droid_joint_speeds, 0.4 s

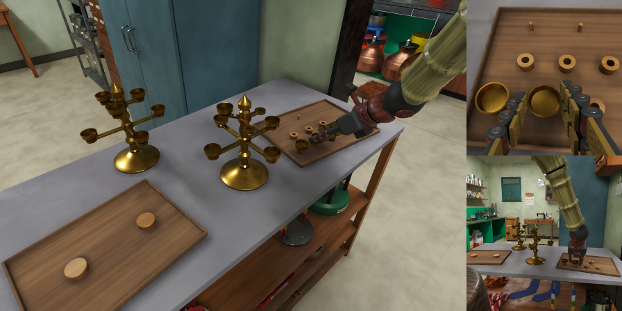R joints 46 22 62 63 95 26 52, 615 -432 848, 67 -7 -74, -10 -99 0, 40. Torso joints 260. Camera 260 232 1348, 59 -51 -63, -67 -74 -2

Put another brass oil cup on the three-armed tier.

[0.00, 0.00, 0.00, 0.00, 0.00, 0.00, 0.00, 0.77, 0.000]
